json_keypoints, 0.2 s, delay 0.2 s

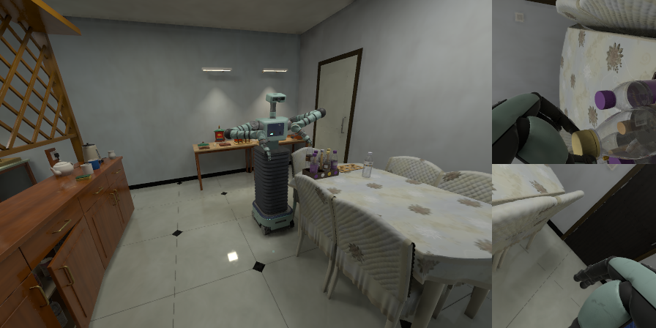R 467 -276 252, -1 0 -100, 100 0 -1, 81, tips 13 -10 103, 18 89 104, 3 90 105. L 408 178 309, 0 62 -78, -100 1 1, 15, tips 12 -20 105, 13 -57 105, 6 -38 52. Base. Camera 1753 -873 675, -90 29 -31, 32 95 -4
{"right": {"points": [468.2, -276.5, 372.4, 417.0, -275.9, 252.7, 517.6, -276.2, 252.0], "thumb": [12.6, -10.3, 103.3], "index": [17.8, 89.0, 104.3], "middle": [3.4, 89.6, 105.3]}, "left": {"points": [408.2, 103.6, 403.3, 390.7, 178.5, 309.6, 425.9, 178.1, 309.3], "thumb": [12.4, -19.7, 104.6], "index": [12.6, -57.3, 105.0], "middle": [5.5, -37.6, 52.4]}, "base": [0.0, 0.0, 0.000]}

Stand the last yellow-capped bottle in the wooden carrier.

{"right": {"points": [468.3, -276.5, 372.3, 417.1, -276.0, 252.7, 517.7, -276.3, 252.0]}, "left": {"points": [409.1, 102.0, 387.9, 399.1, 176.8, 294.1, 419.3, 176.6, 293.9], "thumb": [13.8, -36.9, 100.3], "index": [15.0, -41.6, 100.4], "middle": [5.5, -37.1, 53.1]}, "base": [0.0, -0.1, 0.000]}
